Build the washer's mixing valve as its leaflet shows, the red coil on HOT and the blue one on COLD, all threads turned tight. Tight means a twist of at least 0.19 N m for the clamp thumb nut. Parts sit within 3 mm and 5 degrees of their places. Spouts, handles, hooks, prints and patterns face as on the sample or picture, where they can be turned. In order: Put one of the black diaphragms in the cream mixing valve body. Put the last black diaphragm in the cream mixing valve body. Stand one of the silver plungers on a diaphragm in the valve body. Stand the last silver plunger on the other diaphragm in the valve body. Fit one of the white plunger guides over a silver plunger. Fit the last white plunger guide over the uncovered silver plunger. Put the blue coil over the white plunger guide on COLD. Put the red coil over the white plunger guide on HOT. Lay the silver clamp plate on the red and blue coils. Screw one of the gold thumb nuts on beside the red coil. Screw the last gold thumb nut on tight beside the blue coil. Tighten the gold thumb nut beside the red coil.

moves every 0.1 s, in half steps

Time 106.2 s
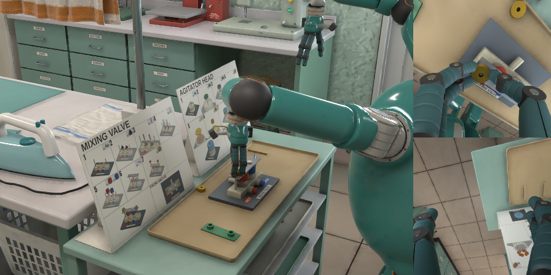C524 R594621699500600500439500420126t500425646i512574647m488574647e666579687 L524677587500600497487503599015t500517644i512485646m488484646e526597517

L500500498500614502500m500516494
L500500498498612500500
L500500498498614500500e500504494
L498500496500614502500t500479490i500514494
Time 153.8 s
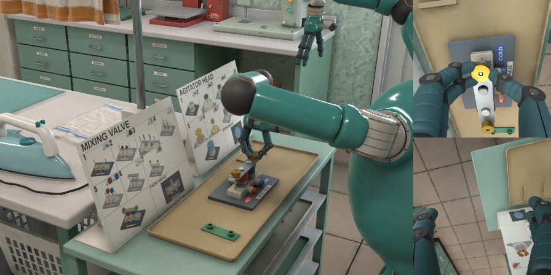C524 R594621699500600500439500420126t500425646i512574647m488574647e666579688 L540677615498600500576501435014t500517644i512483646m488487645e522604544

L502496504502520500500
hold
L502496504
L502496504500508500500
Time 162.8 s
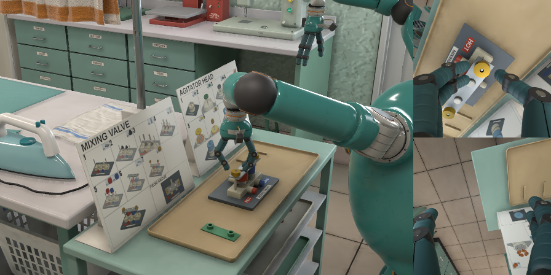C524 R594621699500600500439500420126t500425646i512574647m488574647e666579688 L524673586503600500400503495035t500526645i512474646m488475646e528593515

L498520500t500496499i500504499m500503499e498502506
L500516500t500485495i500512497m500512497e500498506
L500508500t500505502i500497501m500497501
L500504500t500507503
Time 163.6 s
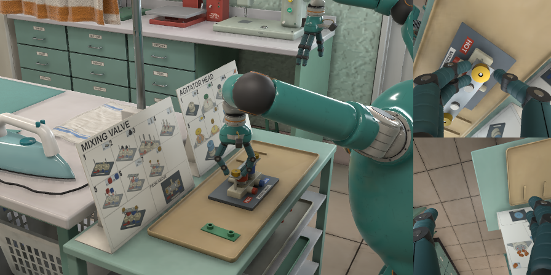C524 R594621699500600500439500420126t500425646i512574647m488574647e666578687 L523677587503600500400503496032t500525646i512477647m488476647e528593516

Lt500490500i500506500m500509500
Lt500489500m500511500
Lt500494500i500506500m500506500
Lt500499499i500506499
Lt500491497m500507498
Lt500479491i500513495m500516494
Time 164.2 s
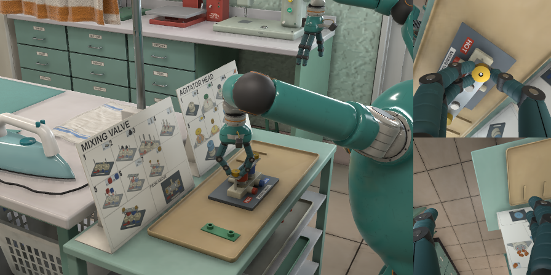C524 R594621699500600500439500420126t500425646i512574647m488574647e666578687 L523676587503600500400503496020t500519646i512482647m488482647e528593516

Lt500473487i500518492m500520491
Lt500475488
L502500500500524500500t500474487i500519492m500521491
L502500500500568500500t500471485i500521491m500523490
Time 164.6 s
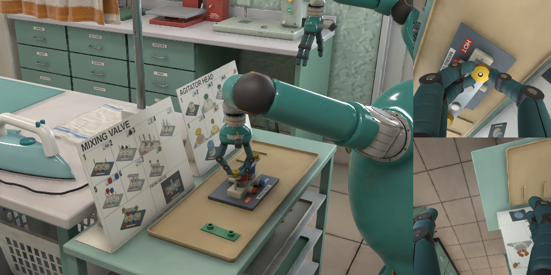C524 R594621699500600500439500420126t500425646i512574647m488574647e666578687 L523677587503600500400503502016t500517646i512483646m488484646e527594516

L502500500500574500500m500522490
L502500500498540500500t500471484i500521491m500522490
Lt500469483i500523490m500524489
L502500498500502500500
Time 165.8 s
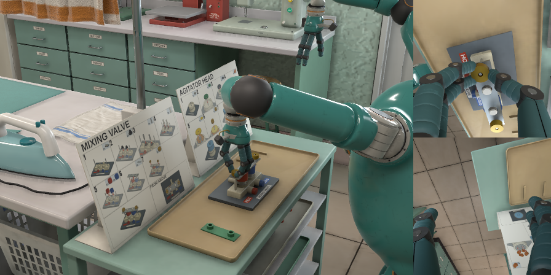C524 R594621699500600500439500420126t500425646i512574647m488574647e666579688 L523677587502600498430503571014t500516645i512484646m488485646e526595517

L502500498498526500500
L502500498498572500500
L502500498500580500500
L500500498500546500500e502496498
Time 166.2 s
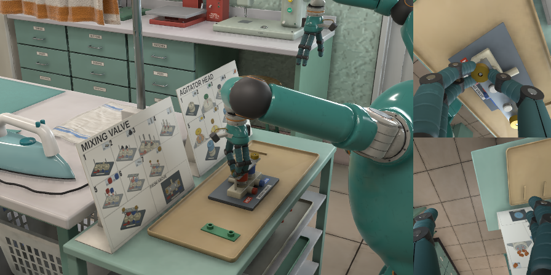C524 R594621700500600500439500420126t500425646i512574647m488574647e666579688 L524677587502600497461504592014t500516645i512483646m488485646e526596517

hold
hold
L500500498
L500500498500524500500
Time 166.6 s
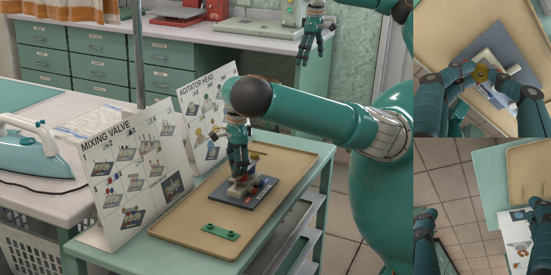C524 R594621699500600500439500420126t500425646i512574647m488574647e666578687 L524677587502600497467504594014t500516645i512483646m488485646e526596518

L500500498500564500500
L500500498500592500500
L500500498500604502500
L500500498500582502500
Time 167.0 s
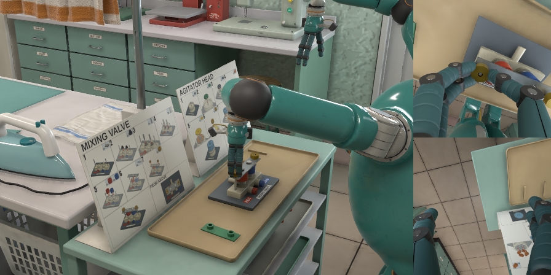C524 R594621699500600500439500420126t500425646i512574647m488574647e666578687 L524677587500600497524503597014t500516645i512483646m488485646e526597517

L498500498500542500500e502494498
hold
hold
hold
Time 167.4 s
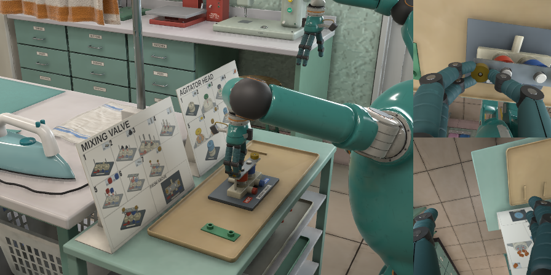C524 R594621699500600500439500420126t500425646i512574647m488574647e666579688 L524677587499600497541503591014t500516645i512483646m488485646e526597517

L498500498500550500500
L498500498500590500500
L498500498500570500500
L498498498500528500500
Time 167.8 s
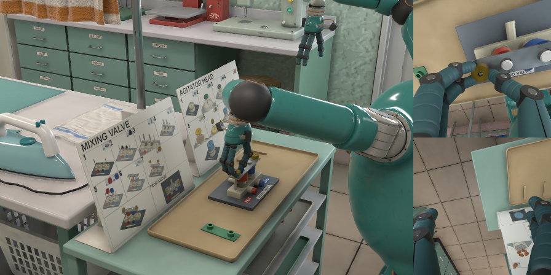C524 R594621699500600500439500420126t500425646i512574647m488574647e666579687 L524677587499600497572503569014t500516645i512483646m488486646e526598516

hold
L496500500
L496500500502506500500
L498500500502532500500
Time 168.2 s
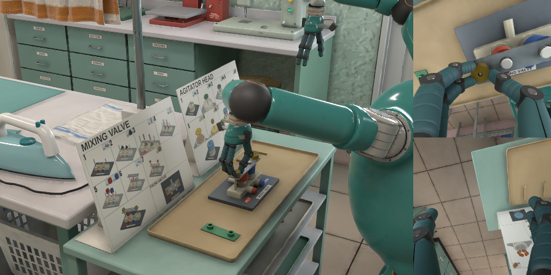C524 R594621699500600500439500420126t500425646i512574647m488574647e666579687 L524677587499600497576503565014t500516645i512483646m488486646e526598516

L498500500500554500500
L498500500500544500500t500470483m500523489
hold
hold
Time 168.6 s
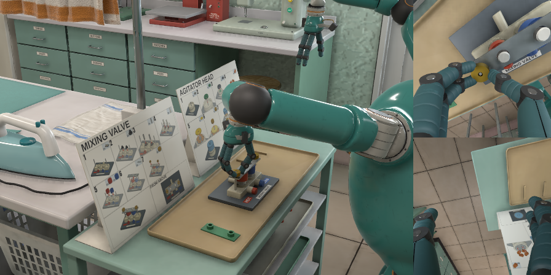C524 R594621699500600500439500420126t500425646i512574647m488574647e666579687 L525677587499600498591502542014t500516645i512483646m488486646e526599515

hold
L498500500500532500500e502494500
L498500500500558500500
L498500500500546500500
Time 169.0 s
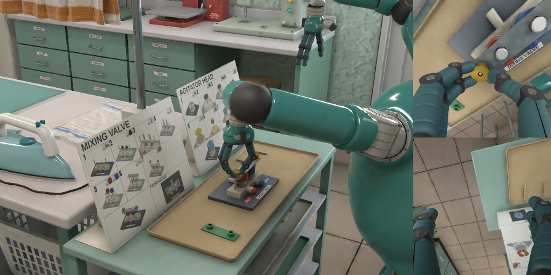C524 R594621699500600500439500420126t500425646i512574647m488574647e666579688 L525677587499600498597502523014t500516645i512483646m488486646e526598515

hold
L498500502
hold
L498500502502508502500
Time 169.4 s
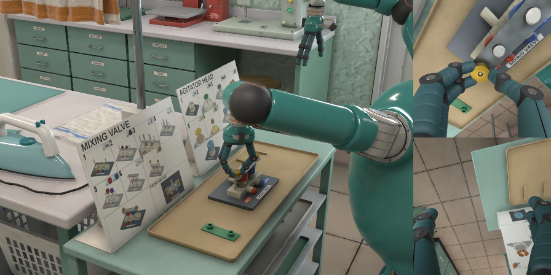C524 R594621699500600500439500420126t500425646i512574647m488574647e666579688 L525677586499600499599502516014t500516645i512483646m488486646e526599515

L498500502502534500500
L498500502500556500500
L496500502500544500500
hold
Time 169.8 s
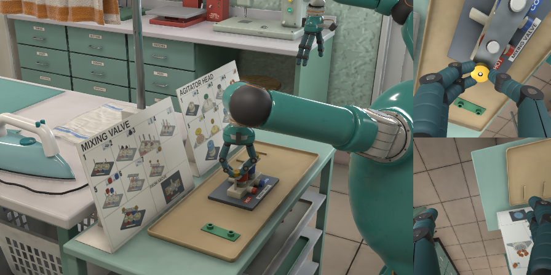C524 R594621699500600500439500420126t500425646i512574647m488574647e666579688 L524677586498600499599502489014t500516645i512483646m488486646e526600514

hold
hold
L498500502500534500500
L498500502500560500500
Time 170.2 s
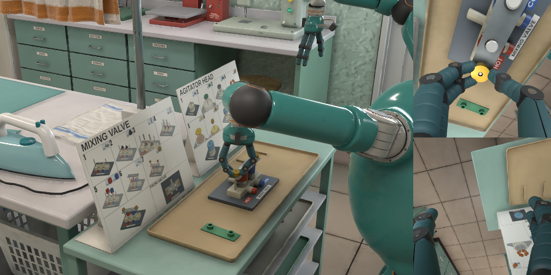C524 R594621699500600500439500420126t500425646i512574647m488574647e666579687 L524677586498600500598501479014t500516645i512483646m488486646e526600514

L498500502502546500500i500525488
hold
hold
hold
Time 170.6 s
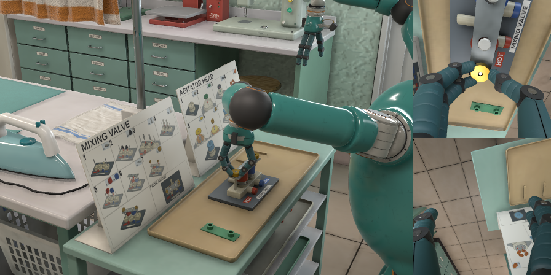C524 R594621699500600500439500420126t500425646i512574647m488574647e666579688 L524677586499600501592502461014t500516645i512483646m488486646e526601513

L498500504500534500500e502492502
L498498504500560500500
L498498504500548500500
hold
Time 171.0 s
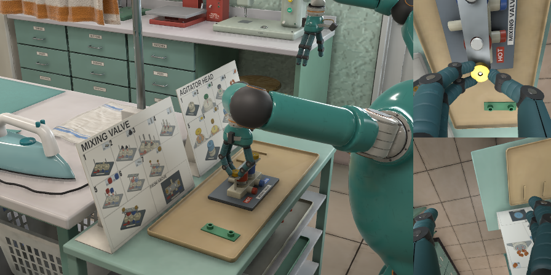C524 R594621699500600500439500420126t500425646i512574647m488574647e666578687 L524677586499600501579501438014t500516645i512483646m488487646e526600513

L500500504
hold
Lt500476489i500520491m500517493
Lt500492497i500507498m500506498
Lt500501500i500499500m500499500
Lt500502500i500498500m500498500
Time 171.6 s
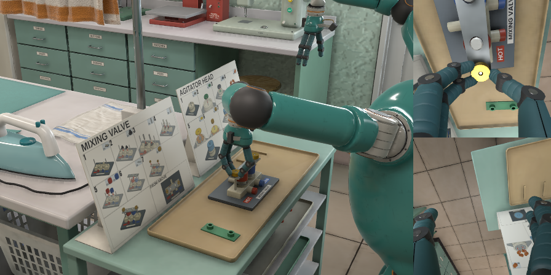C524 R594621699500600500439500420126t500425646i512574647m488574647e666578687 L524677586499600501578501437018t500518646i512481647m488486646e526600513

Lt500502500i500497500m500496500
Lt500503499i500496500m500495500
Lt500508499i500492500m500488500
Lt500509499i500495500m500487500
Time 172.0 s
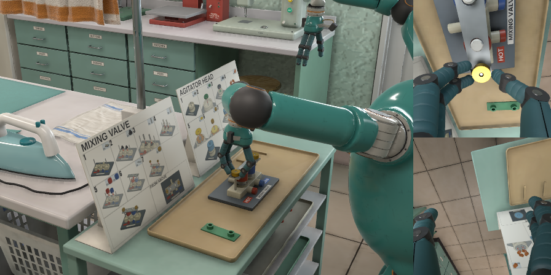C524 R594621699500600500439500420126t500425646i512574647m488574647e666578687 L524677586499600501577501436026t500522645i512477647m488481646e526600513

Lt500505500m500490500
Lm500497501
L500496500m500501501
L500480500
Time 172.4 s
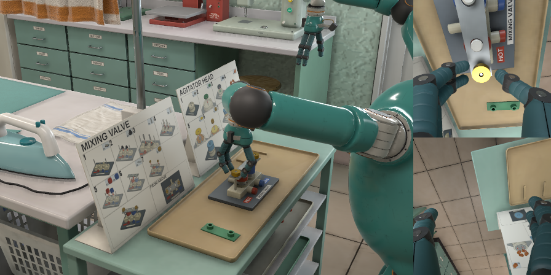C524 R594621699500600500439500420126t500425646i512574647m488574647e666578687 L524676586499600501577501436037t500527645i512474647m488473647e526600513

L500458498m500502500
L500434486
L499420472
L498424446
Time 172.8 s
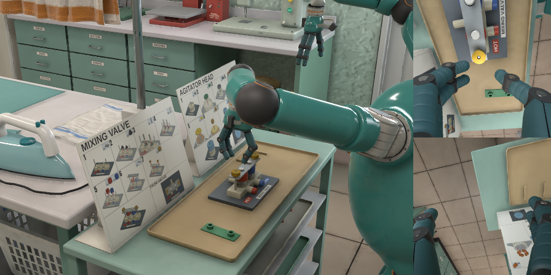C524 R594621699500600500439500420126t500425646i512574647m488574647e666578687 L524662582499600501577502436036t500527645i512474647m488474647e529596509

L496438426
L496458430
L496472450
L497488474
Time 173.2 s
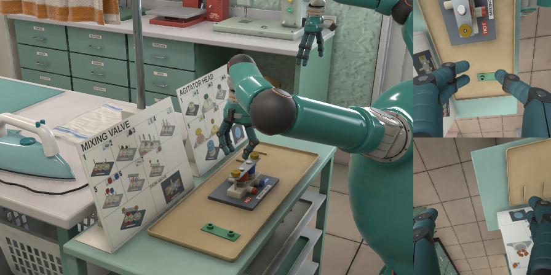C524 R594621699500600500439500420126t500425646i512574647m488574647e666578687 L523653569499600502577502436036t500527645i512474647m488474647e535596495

hold
L500500500
hold
hold
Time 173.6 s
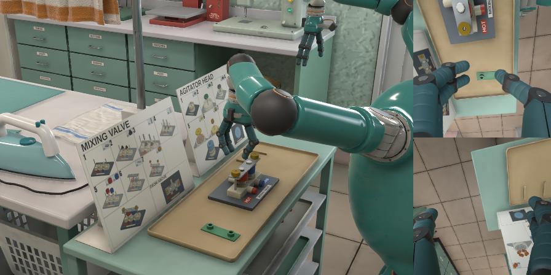C524 R594621699500600500439500420126t500425646i512574647m488574647e666578687 L523653569499600501577501436036t500527645i512474647m488474647e536596494

hold
hold
hold
hold
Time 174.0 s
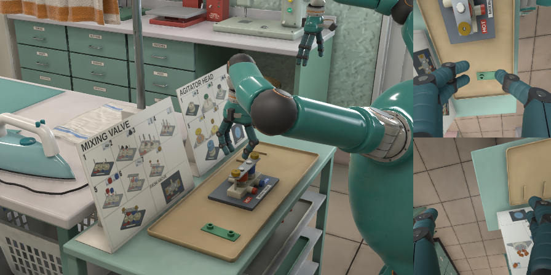C524 R594621699500600500439500420126t500425646i512574647m488574647e666578687 L523653569499600501577501436036t500527645i512474647m488474647e536596495

hold
hold
hold
hold
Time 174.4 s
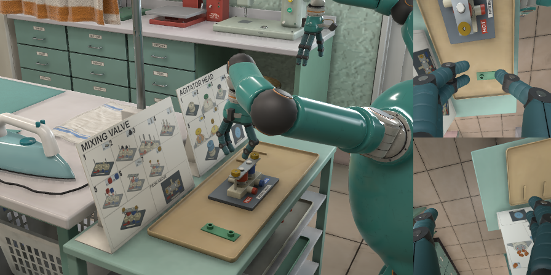C524 R594621699500600500439500420126t500425646i512574647m488574647e666578687 L523653569499600501577501436036t500527645i512474647m488474647e536596495

done
